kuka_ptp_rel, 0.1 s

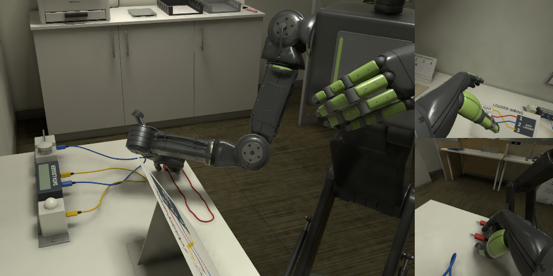R joints 27 -2 65 85 -70 -112 149, 181 -520 15, -28 -42 -86, -83 56 -1, 19, tips 16 24 125, 15 70 126, 7 44 74, -10 40 66, -22 39 59. L joints 64 22 -15 105 62 -89 56, 527 75 492, 4 -76 -64, -98 8 -17, 96, tips 15 12 123, 21 -106 124, 4 -106 125, -13 -107 122, -28 -104 102. Torso joints 446. Base. Camera 1120 249 719, -75 -49 -45, -56 83 2

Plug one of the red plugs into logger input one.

R: GRIP(11.2)
R: SET_thumb({thumb_x 0.3, thumb_y 1.6, thumb_z 0.2})
R: SET_index({index_x 0.4, index_y -1.5, index_z 0.3})
